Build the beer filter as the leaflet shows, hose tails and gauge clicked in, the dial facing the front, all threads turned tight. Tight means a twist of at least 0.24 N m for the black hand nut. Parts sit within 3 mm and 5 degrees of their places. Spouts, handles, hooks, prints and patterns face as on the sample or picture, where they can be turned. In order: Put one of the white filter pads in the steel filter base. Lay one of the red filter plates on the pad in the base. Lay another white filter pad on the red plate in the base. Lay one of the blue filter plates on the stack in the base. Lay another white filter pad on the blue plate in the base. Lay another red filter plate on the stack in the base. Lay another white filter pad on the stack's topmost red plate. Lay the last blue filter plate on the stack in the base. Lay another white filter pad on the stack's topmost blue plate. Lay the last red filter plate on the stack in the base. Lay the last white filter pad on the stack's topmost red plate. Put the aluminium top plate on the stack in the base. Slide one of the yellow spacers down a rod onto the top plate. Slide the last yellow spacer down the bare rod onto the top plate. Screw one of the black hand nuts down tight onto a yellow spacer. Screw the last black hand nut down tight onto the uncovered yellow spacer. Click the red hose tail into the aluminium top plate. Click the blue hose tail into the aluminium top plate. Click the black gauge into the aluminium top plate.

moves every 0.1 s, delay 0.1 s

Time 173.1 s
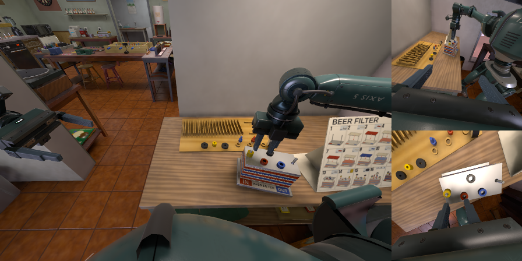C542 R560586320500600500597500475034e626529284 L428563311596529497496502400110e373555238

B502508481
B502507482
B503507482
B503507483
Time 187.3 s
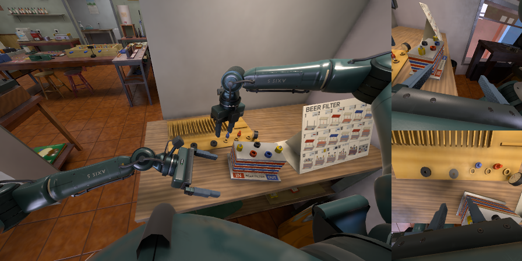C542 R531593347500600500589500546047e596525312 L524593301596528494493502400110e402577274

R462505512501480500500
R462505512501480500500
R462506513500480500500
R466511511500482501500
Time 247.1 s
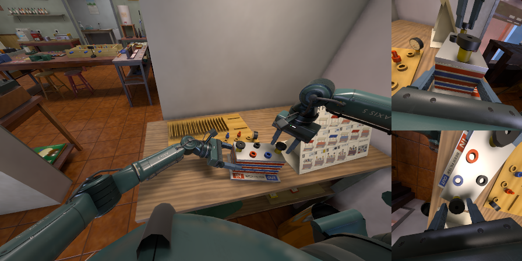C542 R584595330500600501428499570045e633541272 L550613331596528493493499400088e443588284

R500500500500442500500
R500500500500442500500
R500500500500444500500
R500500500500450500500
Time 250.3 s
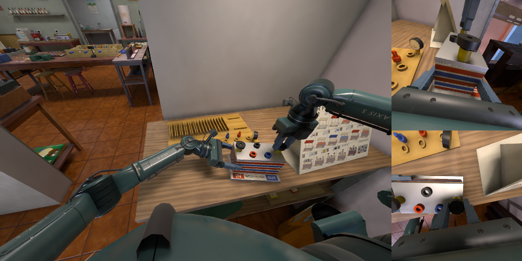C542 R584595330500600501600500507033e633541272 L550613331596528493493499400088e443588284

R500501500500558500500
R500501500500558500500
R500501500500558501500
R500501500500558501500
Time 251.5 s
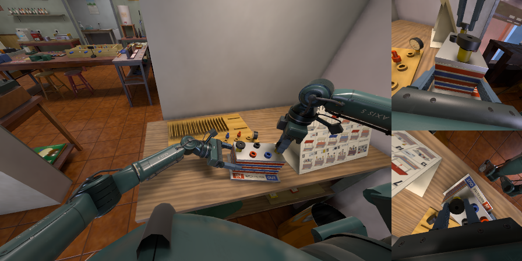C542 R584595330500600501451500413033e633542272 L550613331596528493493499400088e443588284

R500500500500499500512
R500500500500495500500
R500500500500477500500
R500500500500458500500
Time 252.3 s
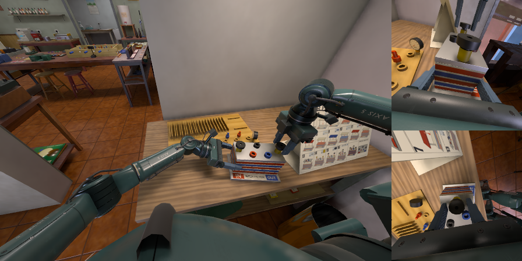C542 R584595330500600500520500402045e633542272 L550613331596528493493499400088e443588284

R500500500500442501500
R500501500500442501500
R501500500501442500500
R500500501501442500500
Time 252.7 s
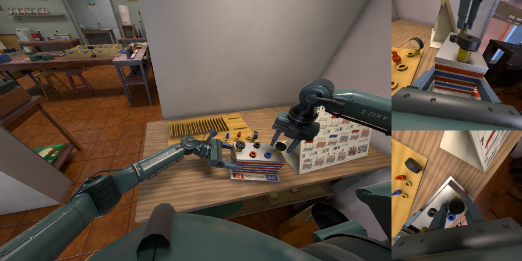C542 R584595330500600500586501449045e633542272 L550613331596528493493499400088e443588284

R500500500500442500500
R500500500500442500500
R500500500500442500500
R500500500500442500500
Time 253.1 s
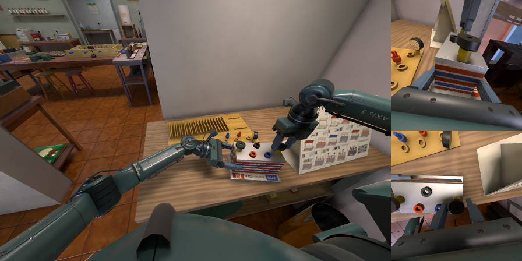C542 R584595330500600501596500529045e633542272 L550613331596528493493499400088e443588284

R500500500500442500500
R500500500500442500500
R500500500500442500500
R500500500500442500500
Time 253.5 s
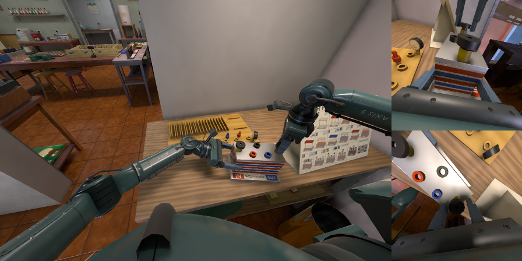C542 R584595330500600501544499590045e633543272 L550613331596528493493499400088e443588284

R500500500500442500500
R500500500500442500500
R500500500500442500500e500496500 Le500500500
R500500500500442500500
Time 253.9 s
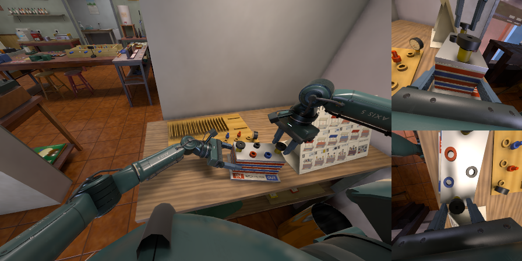C542 R584595330500600501463499593045e633543272 L550613331596528493493499400088e443588284

R500499501500442500500
R500501500500442500500
R500501500500442500500
R500500500500443500500
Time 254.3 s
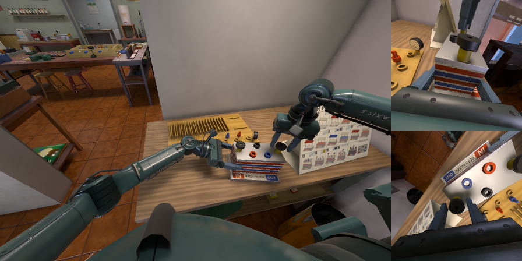C542 R584595330500600501406500535045e633542272 L550613331596528493493499400088e443588284

R500500500500445500500
R500500500500450500500
R500500500500468500500
R500500500500488500500
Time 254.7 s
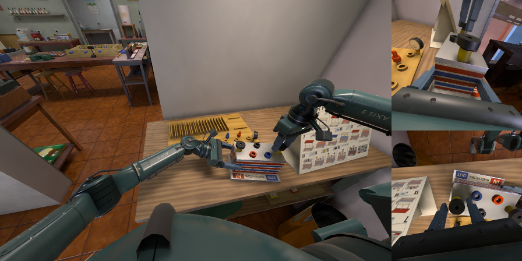C542 R584595330500600501409500458045e633542272 L550613331596528493493499400088e443588284

hold
R500500500500500500481
hold
hold
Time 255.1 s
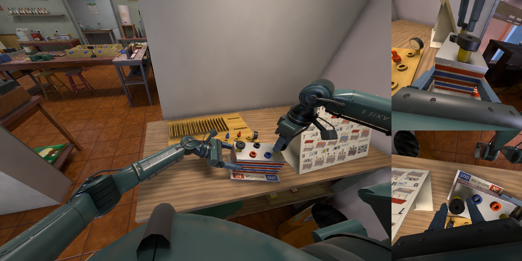C542 R584595330500600501414500448044e633542272 L550613331596528493493499400088e443588284

hold
hold
hold
R500500500500504500500
R500500500500522500490
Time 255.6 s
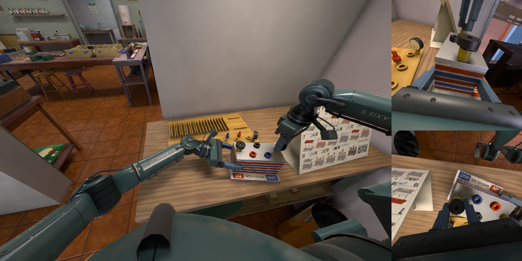C542 R584595330500600501414500448033e633542272 L550613331596528493493499400088e443588284

R500500500500541500500
R500500500500553500500
R500500500500557500500
R500500500500558500500
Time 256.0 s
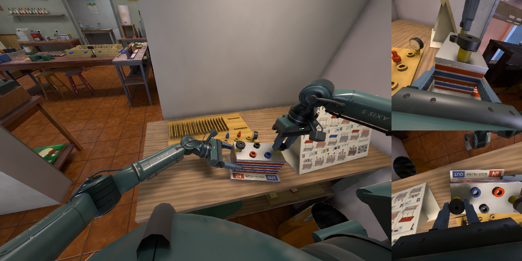C542 R584595330500600501400500495033e633542272 L550613331596528493493499400088e443588284

R500500500500558500500
R500500500500559500500
R500500500500558500500
R500500500500558500500
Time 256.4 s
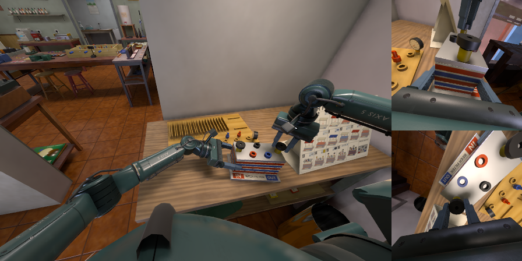C542 R584595330500600501429499571033e633542272 L550613331596528493493499400088e443588284

R500500500500558500500
R501500500500557500500
R501500500500557500500
R500500500500559500500
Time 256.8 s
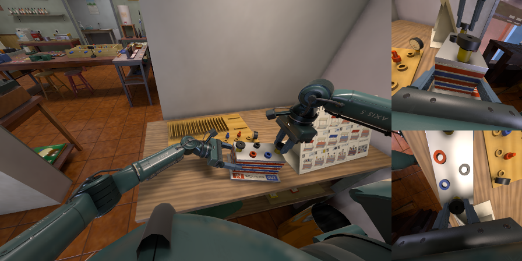C542 R584595330500600501503499600033e633543272 L550613331596528493493499400088e443588284

R500500500500559500500
R500500500500558500500
R500500500500558500500e500496499 Le500500500
R500500500500558500500
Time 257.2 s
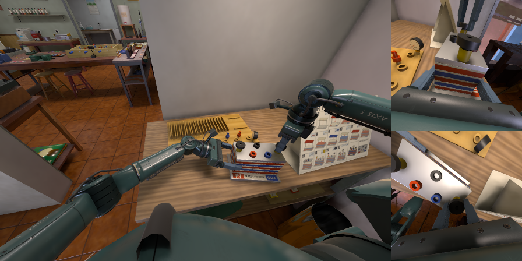C542 R584595330500600501577499564033e633543272 L550613331596528493493499400088e443588284

R500500500500558500500
R500500500500558500500
R500500500500558500500
R500500500500559500500
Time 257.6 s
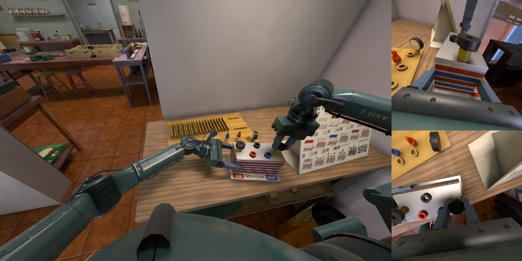C542 R584595330500600501599500487033e633542272 L550613331596528493493499400088e443588284

R500500500500558500500
R500500500500558500500
R500500500500558500500
R500500500500557500500
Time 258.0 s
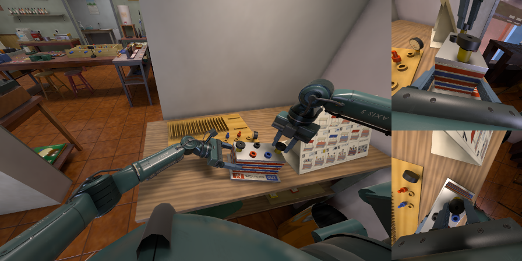C542 R584595330500600501557501418033e633542272 L550613331596528493493499400088e443588284

R500500500500558500500
R500500500500557500500
R500500500500552500500
R500500500500533500500
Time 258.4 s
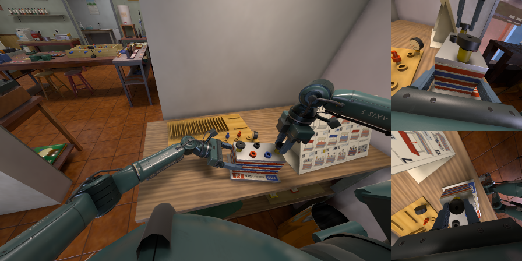C542 R584595330500600501479501402033e633542272 L550613331596528493493499400088e443588284

R500500500500513500500
hold
hold
R500500500500499500512
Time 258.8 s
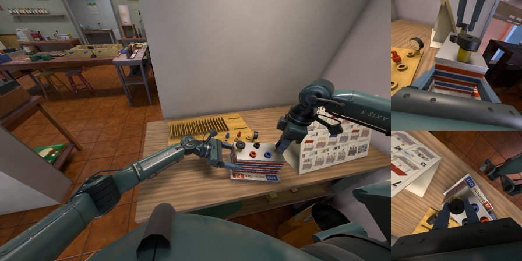C542 R584595330500600501451501413033e633542272 L550613331596528493493499400088e443588284

R500500500500494500500
R500500500500477500500
R500500500500459500500
R500500500500448500500
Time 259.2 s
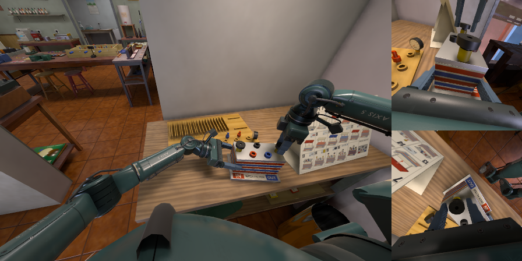C542 R584595330500600501464501407045e633542272 L550613331596528493493499400088e443588284

R500500500500444500500
R500500500500442500500
R500500500500441500500
R500500500500442500500
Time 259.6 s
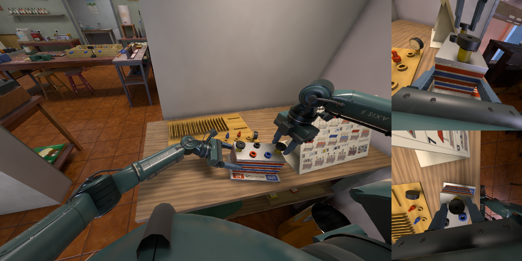C542 R584595330500600501540501408045e633543272 L550613331596528493493499400088e443588284

R500500500500442500500
R500500500500443500500
R500500500501442500500e501497499
R500500500501442500500
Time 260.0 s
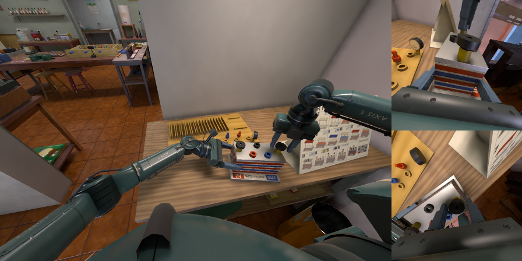C542 R584595330500600500594500467045e633543272 L550613331596528493493499400088e443588284

R501500500500442500500
R500501500500442500500
R500500501500441500500
R500500500500441500500
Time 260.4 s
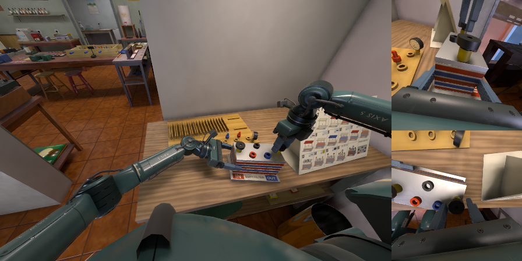C542 R584596330500600501588500547045e633543272 L550614331596528493493499400088e443588284

R500500500500443500500
R500500500500442500500
R500500500500442500500
R500500500500442500500
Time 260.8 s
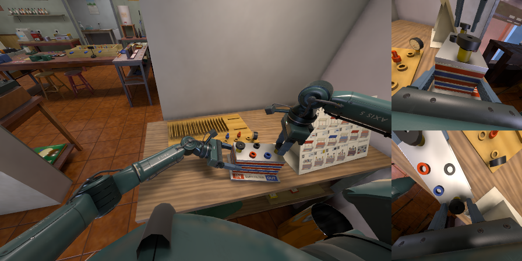C542 R584596330500600501524499597045e633543272 L550614331596528493493499400088e443588284

R500500500500442500500
R500500500500442500500
R500500500500442500500
R500500500500442500500
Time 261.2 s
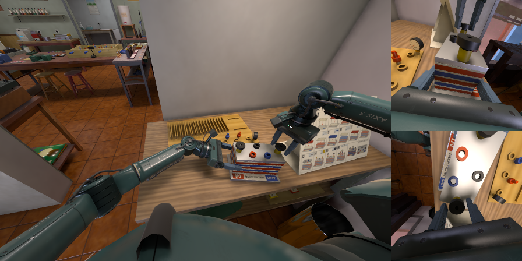C542 R584596330500600501444499583045e633543272 L550614331596528493493499400088e443588284

R500500500500442500500
R501500500500442500500
R501500500500443500500
R500500500500444500500e500497500 Le500501500
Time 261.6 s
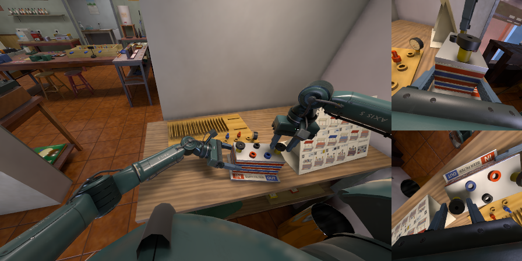C542 R584596330500600501401500515045e633543272 L550614331596528493493499400088e443588284

R500500500500450500500
R500499501500468500500
hold
R499500500500498500500
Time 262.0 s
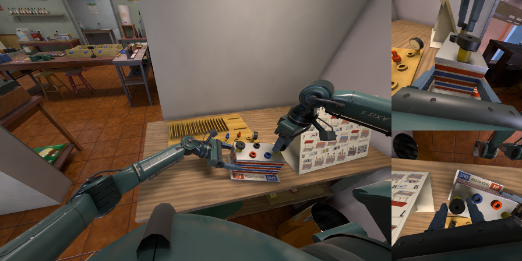C542 R584596330500600501413500450045e633542272 L550614331596528493493499400088e443588284

R500500500500500500481
hold
hold
hold
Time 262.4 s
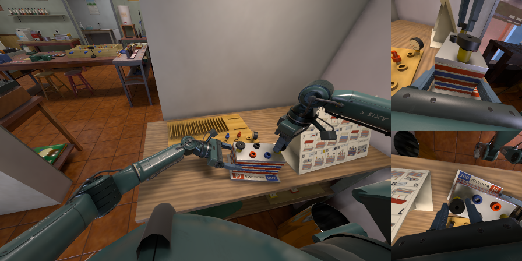C542 R584596330500600501414500448036e633542272 L550614331596528493493499400088e443588284

R500500500500504500500
R500500500500522500500
R500500500500543500500
R500501500500554500500
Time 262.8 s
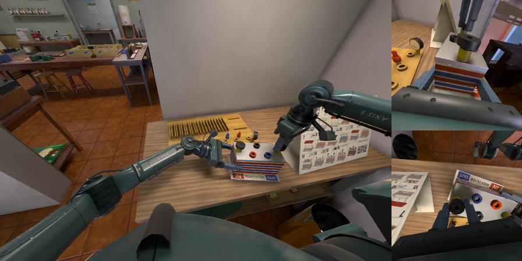C542 R584596330500600501409500459034e633543272 L550614331596528493493499400088e443588284

R500501500500557500500
R500500500500557500500
R500500500500557500500
R500500500500558500500
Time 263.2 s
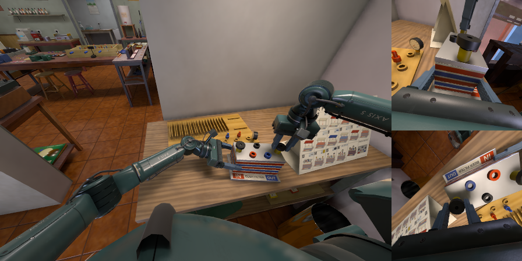C542 R584596330500600501407499537034e633543272 L550614331596528493493499400088e443588284

R501500500500559500500
R501500500499558500500
R501500500499559500500
R500500500499558500500
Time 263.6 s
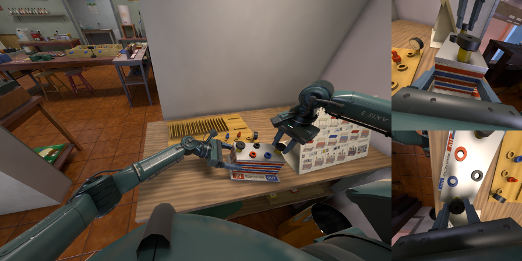C542 R584596330500600501465499593034e633543272 L550614331596528493493499400088e443588284

R500501500499558500500
R500501500499558500500
R501501500499558500500
R501500500499558500500
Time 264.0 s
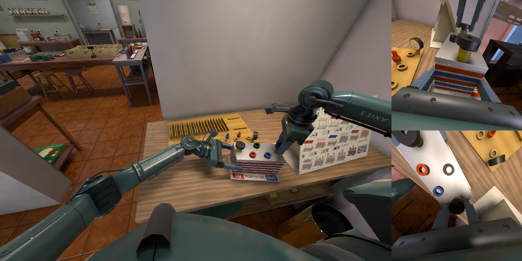C542 R584596330500600501546499589034e633543272 L550614332596528493493499400088e443588284

R501500500500558501500
R500500500500559501500
R500500500500559501500e500496500 Le500501500
R500500500500558501500
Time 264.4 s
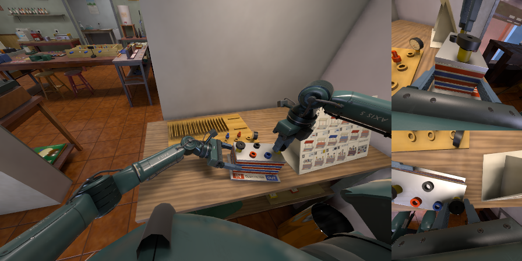C542 R584596330500600501596499527034e633543272 L550614331596528493493499400088e443588284

R500500500500560501500
R500500500500559501500
R500500500500558501500
R500501500500558501500
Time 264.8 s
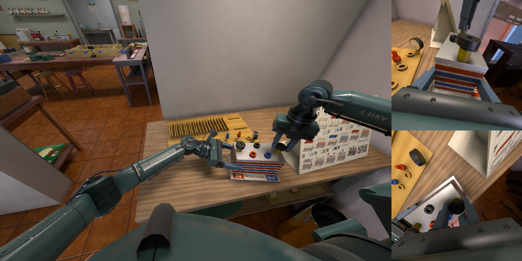C542 R584596330501600501585500447034e633542272 L550613331596528493493499400088e443588284

R500501500500558501500
R500500500500558501500
R500500500500557500500
R500500500501557500500
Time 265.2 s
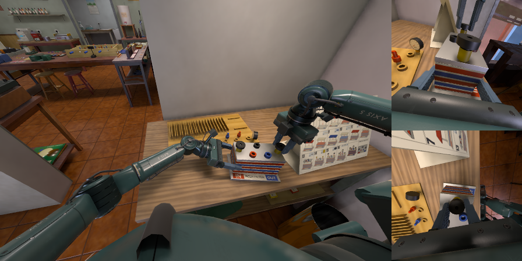C542 R584596330500600500518500402034e633542273 L550613331596528493493499400088e443588284

R500500500501554500500
R500500500501535500500
hold
hold
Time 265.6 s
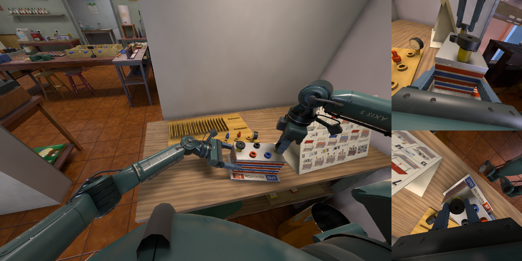C542 R584596330500600500451500413034e633543272 L550613331596528493493499400088e443588284

hold
R500500500501499500511
R500500500501495500500
R500500500501477500500
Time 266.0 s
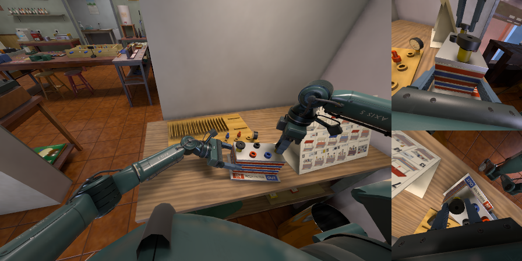C542 R584596330500600501450500413042e633543272 L550613331596528493493499400088e443588284

R500500501500459500500
R500500501500447500500
R500500500500444500500
R500500500500442500500
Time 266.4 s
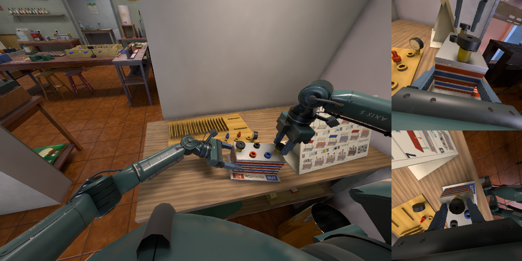C542 R584596330500600501507501400045e633543272 L550613331596528493493499400088e443588284

R500500500500442500500
R500501500500442500500
R500500500500441500500
R500500500500442500500
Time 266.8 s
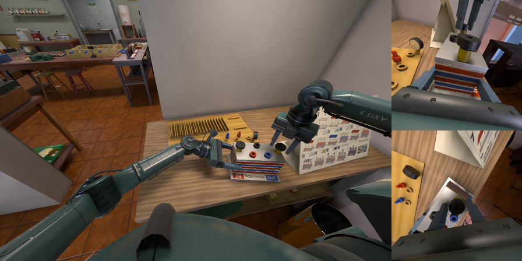C542 R584596330500600500578500438045e633543272 L550613331596528493493499400088e443588284

R500500500500442500500
R500500500501442500500
R500500500501443500500
R501500500500443500500e500496499 Le499500500
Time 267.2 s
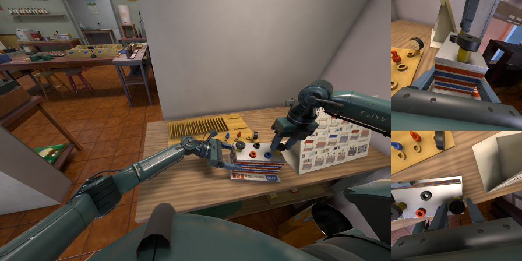C542 R584596330500600501599500516045e633543272 L550613331596528493493499400088e443588284

R501500500500442500500
R500499501500441500500
R500501499499441500500
R500501500500442500500
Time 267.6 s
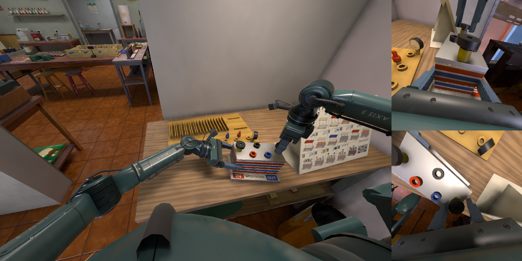C542 R584596330500600501555499584045e633542272 L550613331596528493493499400088e443588284

R500500500500442500500
R500499500500442500500
R500500500500442500500
R500500500500442500500
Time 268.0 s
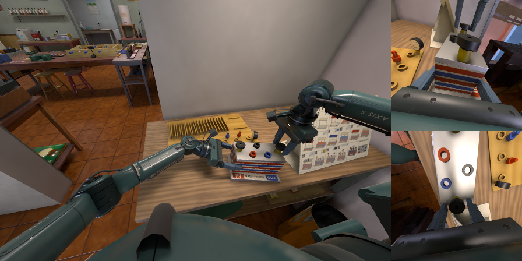C542 R584596330500600501475499597045e633542272 L550613331596528493493499400088e443588284

R500500500500442500500
R500500500500442500500
R500500500500443500500
R500500500500443500500
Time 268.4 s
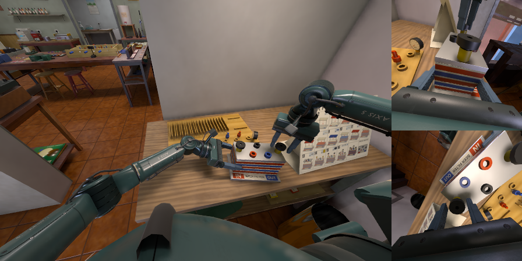C542 R584596330500600501412499547045e633542272 L550613331596528493493499400088e443588284

R500500500500442500500
R500500500500443500500
R500500501500449500500
R500500500500468500500
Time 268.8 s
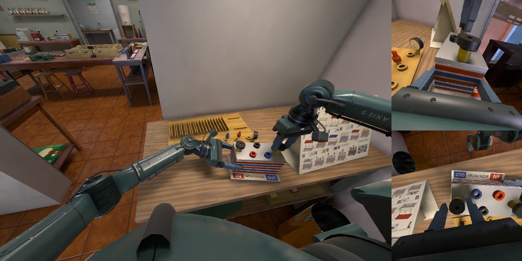C542 R584596330500600501405500468045e633542272 L550613331596528493493499400088e443588284

hold
R500500500500498500500
R500500500500500500480
hold
